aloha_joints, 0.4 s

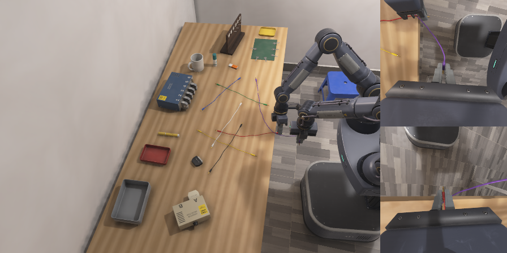R joints -3 45 1 101 -2 36 -2, 462 -98 16, -5 33 -94, -13 93 34, 7. L joints -48 34 -22 106 -7 52 121, 392 32 134, 0 0 -100, -100 5 0, 7. Torso joints 447. Base. Camera 666 850 1372, 17 -57 -80, -99 -12 -12
[-0.843, 0.587, -0.387, 1.856, -0.124, 0.909, 2.107, 0.06, -0.047, 0.784, 0.016, 1.770, -0.031, 0.637, -0.043, 0.06, 0.447, 0.000, 0.000, 0.000]

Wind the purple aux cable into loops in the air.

[-0.880, 0.557, -0.404, 1.984, -0.125, 0.815, 2.170, 0.00, -0.206, 0.773, -0.075, 1.636, -0.038, 0.825, 0.190, 0.00, 0.447, 0.000, 0.000, 0.000]
